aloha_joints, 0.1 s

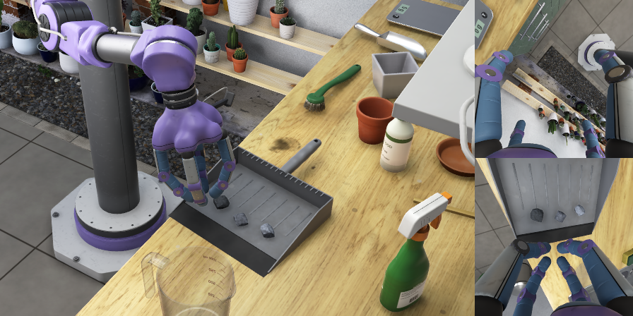R joints 54 24 55 53 -115 78, 781 -538 94, 29 -8 -95, 54 -81 23, 24, tips 0 -22 179, 22 0 179, 0 22 179, -22 0 179. L joints -6 133 121 -76 76 -87, 444 406 232, 0 0 -100, 0 -100 0, 195, tips 0 110 179, 110 0 179, 0 -110 179, -110 0 179. Camera 1351 -1296 970, -42 64 -64, 83 56 2
[-0.106, 2.314, 2.104, -1.323, 1.326, -1.514, 1.00, 0.000, 0.110, 0.179, 0.110, 0.000, 0.179, 0.000, -0.110, 0.179, -0.110, 0.000, 0.179, 0.947, 0.425, 0.960, 0.920, -1.999, 1.369, 0.12, 0.000, -0.022, 0.179, 0.022, 0.000, 0.179, 0.000, 0.022, 0.179, -0.022, 0.000, 0.179]

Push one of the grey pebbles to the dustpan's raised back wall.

[-0.105, 2.310, 2.103, -1.324, 1.328, -1.515, 1.00, 0.000, 0.110, 0.179, 0.110, 0.000, 0.179, 0.000, -0.110, 0.179, -0.110, 0.000, 0.179, 1.041, 0.396, 0.759, 0.936, -2.050, 1.383, 0.12, 0.000, -0.022, 0.179, 0.022, 0.000, 0.179, 0.000, 0.022, 0.179, -0.022, 0.000, 0.179]
